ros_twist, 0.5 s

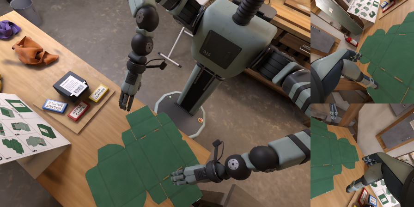R 506 -134 267, 6 2 -100, 94 32 6, 81, tips 13 -10 103, 18 89 104, 3 90 105, -11 90 102. L 570 192 171, 5 -6 -100, -79 61 -8, 81, tips 13 10 103, 18 -89 104, 3 -90 105, -11 -90 102. Base. Camera 710 69 805, -41 -21 -89, -63 77 11

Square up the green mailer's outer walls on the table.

right_twist: {linear: {x: -0.005, y: 0.102, z: -0.201}, angular: {x: 0.02, y: -0.05, z: 0.33}}
right_gripper: {position: 0.081}
right_thumb: {thumb_x: 0.000, thumb_y: 0.000, thumb_z: 0.000}
right_index: {index_x: 0.000, index_y: 0.000, index_z: 0.000}
right_middle: {middle_x: 0.000, middle_y: 0.000, middle_z: 0.000}
right_ring: {ring_x: 0.000, ring_y: 0.000, ring_z: 0.000}
left_twist: {linear: {x: 0.038, y: -0.005, z: -0.203}, angular: {x: -0.04, y: -0.08, z: -0.57}}
left_gripper: {position: 0.081}
left_thumb: {thumb_x: 0.000, thumb_y: 0.000, thumb_z: 0.000}
left_index: {index_x: 0.000, index_y: 0.000, index_z: 0.000}
left_middle: {middle_x: 0.000, middle_y: 0.000, middle_z: 0.000}
left_ring: {ring_x: 0.000, ring_y: 0.000, ring_z: 0.000}
cmd_vel: {linear: {x: 0.000, y: 0.000}, angular: {z: 0.000}}
